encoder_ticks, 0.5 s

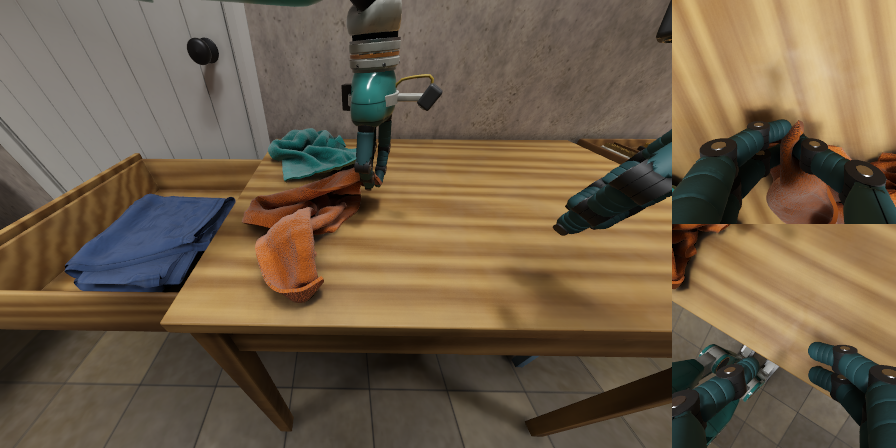R joints 44 63 -31 127 79 -86 114, 380 -183 932, 13 31 -94, 63 -76 -16, 40, tips 0 -29 145, 12 28 146, -12 28 147. L joints 82 23 -65 64 78 -86 41, 528 5 872, -1 -8 -100, -97 24 0, 0, tips 0 11 145, 12 -2 146, -12 -1 147. Torso joints 485. Base. Head 9 40. Camera 192 13 1050, 76 11 -64, 15 -99 0
2544,2761,1699,3488,2945,1066,3341,40,0,-29,145,12,28,146,-12,28,147,2975,2307,1304,2781,2939,1072,2520,0,0,11,145,12,-2,146,-12,-1,147,485,0,0,2048,2145,2504

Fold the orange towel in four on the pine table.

2544,2761,1698,3488,2945,1066,3341,40,0,-29,145,12,28,146,-12,29,147,2964,2350,1351,2837,2972,1074,2547,0,0,-17,130,12,19,134,-12,21,134,485,0,0,2048,2145,2504
